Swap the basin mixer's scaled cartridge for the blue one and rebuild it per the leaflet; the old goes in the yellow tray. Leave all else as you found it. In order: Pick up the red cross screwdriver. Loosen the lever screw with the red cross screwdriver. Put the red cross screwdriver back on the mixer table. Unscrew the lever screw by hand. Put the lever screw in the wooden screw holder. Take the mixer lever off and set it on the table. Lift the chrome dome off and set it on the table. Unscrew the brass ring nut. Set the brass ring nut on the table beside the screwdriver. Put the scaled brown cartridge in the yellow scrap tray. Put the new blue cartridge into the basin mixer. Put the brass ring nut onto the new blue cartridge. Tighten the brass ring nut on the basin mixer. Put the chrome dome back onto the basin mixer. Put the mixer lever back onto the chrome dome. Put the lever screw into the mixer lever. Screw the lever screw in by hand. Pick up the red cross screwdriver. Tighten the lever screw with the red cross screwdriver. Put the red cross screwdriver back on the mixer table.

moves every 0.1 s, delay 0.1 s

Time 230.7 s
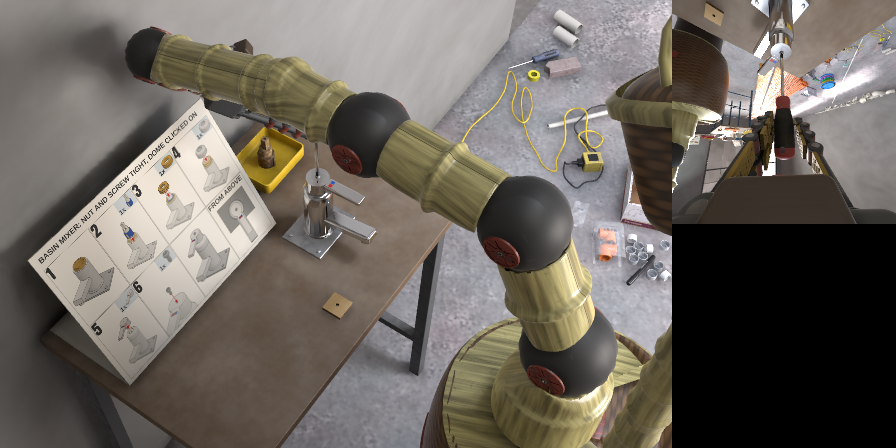C554 R488794516582557508490501599032e514729450

R536477513505505507500
R539486514505506511500
R538502515505506516500
R533507515505507518500
R530511514505508520500
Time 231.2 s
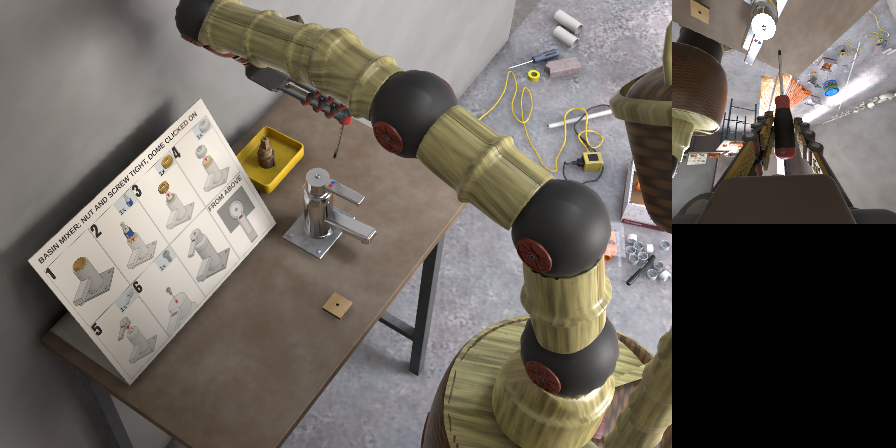C554 R504789522572569505499495600032e529718449

R530514512505509521500e535480496
R529518511505510521500e534483495
R528522511505510521500
R525528510505511521500
R522530509506511521500
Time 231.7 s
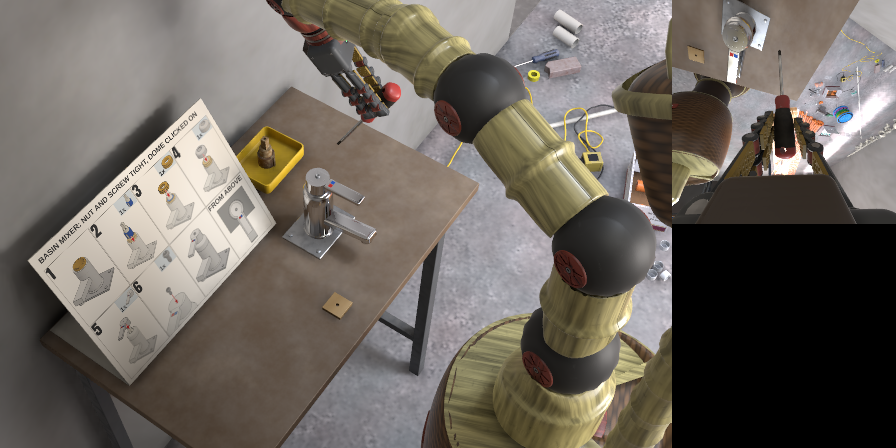C554 R518799529544590502518489598032e547709446

R519534508507511522500
R518537506508511521500
R515538505509512521500
R512539505509512521500
R510540504510511520500
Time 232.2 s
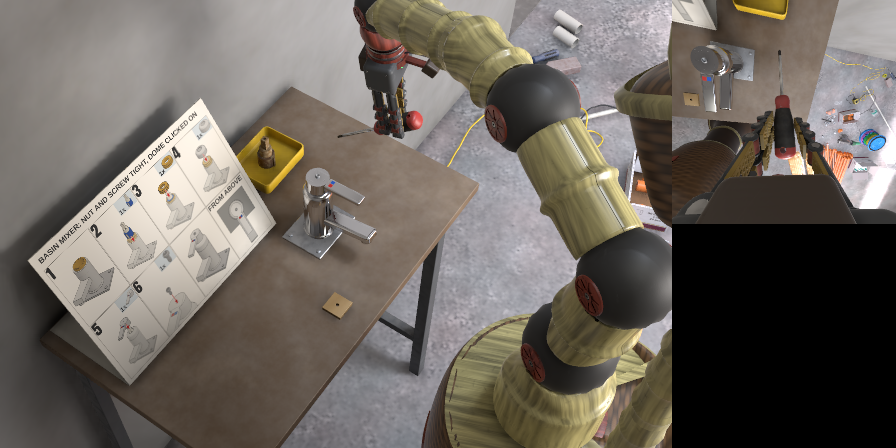C554 R527817534510599507541489591032e562709440

R508540503511511520500
R506540502511511519500
R505539501510511519500
R504540501509510519500
R503541501508509518500
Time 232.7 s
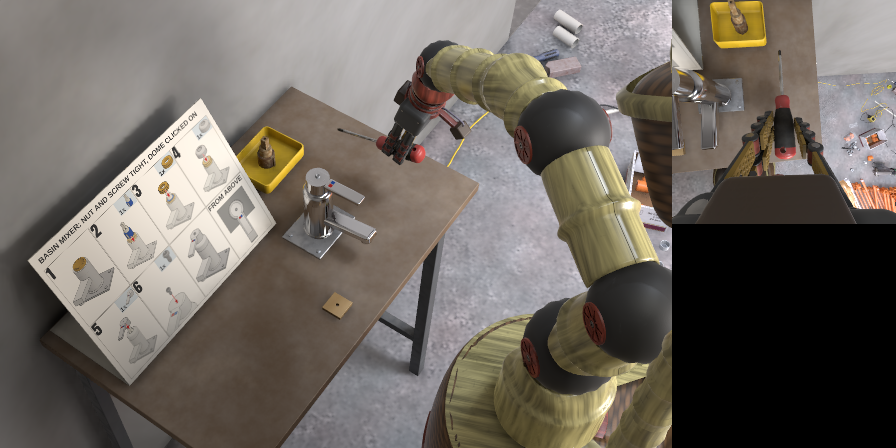C554 R531838536479595525561493579032e570714435

R503544501507507514500
R502545500505505510500
R502541499503503506500
R500533498
R499521498
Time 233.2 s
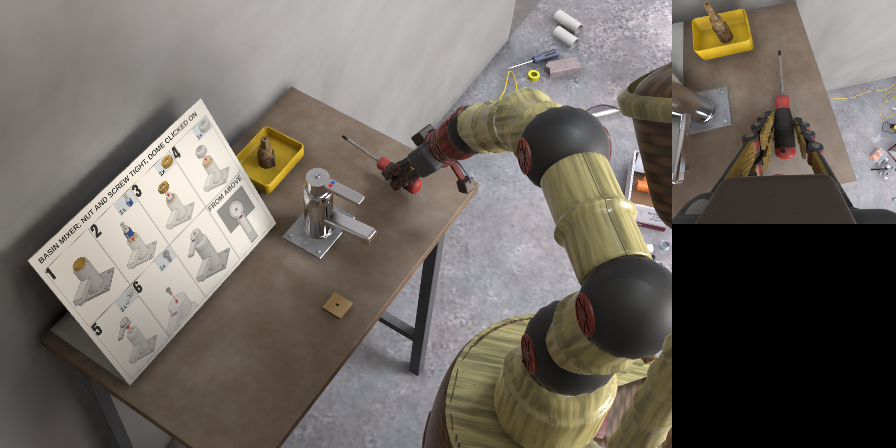C554 R532861538463585537571500570032e572727442

R499512497
hold
hold
hold
hold
